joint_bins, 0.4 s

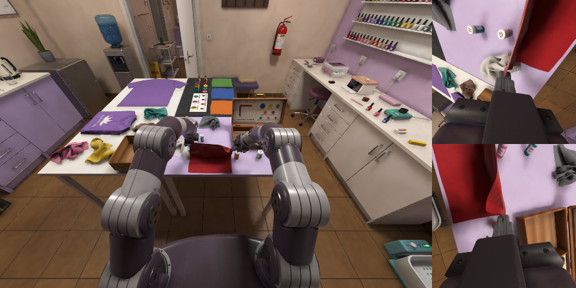R joints 5 32 36 65 46 32 -133, 617 -154 897, 40 35 -85, 91 -6 41, 2. L joints -13 38 18 69 -20 35 -65, 631 107 944, 40 11 -91, -92 6 -40, 2. Torso joints 662. Base. Camera 25 -6 1541, 70 -4 -71, -6 -100 0

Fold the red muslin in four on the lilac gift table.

128 128 128 128 128 128 128 7 128 128 128 128 128 128 128 0 128 128 128 128
